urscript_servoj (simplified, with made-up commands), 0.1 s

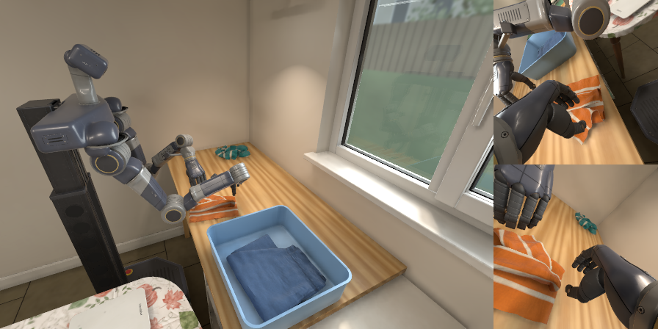R joints 10 37 1 75 49 -101 -70, 539 -141 912, 6 20 -98, 27 94 21, 38, tips 15 20 124, 21 73 126, 4 73 125, -12 74 122, -27 75 109. L joints -23 21 -5 106 28 -104 -40, 369 -33 907, -1 7 -100, -17 98 7, 39, tips 15 -20 124, 21 -73 126, 4 -74 125, -12 -74 121, -27 -76 109. Torso joints 592. Base. Camera 208 -1024 1542, 37 81 -46, 91 -42 0
right: servoj([0.1787, 0.6500, 0.0218, 1.3021, 0.8625, -1.7615, -1.2302])
right: rq_move(154)
right: set_thumb([0.015, 0.020, 0.124])
right: set_index([0.021, 0.073, 0.126])
right: set_middle([0.004, 0.073, 0.125])
right: set_ring([-0.012, 0.074, 0.122])
right: set_little([-0.027, 0.075, 0.109])
left: servoj([-0.4001, 0.3743, -0.0813, 1.8444, 0.4881, -1.8077, -0.7003])
left: rq_move(152)
left: set_thumb([0.015, -0.020, 0.124])
left: set_index([0.021, -0.073, 0.126])
left: set_middle([0.004, -0.074, 0.125])
left: set_ring([-0.012, -0.074, 0.121])
left: set_little([-0.027, -0.076, 0.109])
set_torso([0.592])
set_base([0.000, 0.000, 0.0000])

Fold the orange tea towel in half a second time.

right: rq_move(153)
right: set_index([0.021, 0.074, 0.125])
right: set_ring([-0.013, 0.073, 0.122])
right: set_little([-0.027, 0.076, 0.109])
left: servoj([-0.3833, 0.3517, -0.0655, 1.8583, 0.4967, -1.7843, -0.7102])
left: rq_move(157)
left: set_thumb([0.015, -0.022, 0.124])
left: set_index([0.021, -0.071, 0.126])
left: set_ring([-0.012, -0.072, 0.121])
left: set_little([-0.027, -0.075, 0.109])
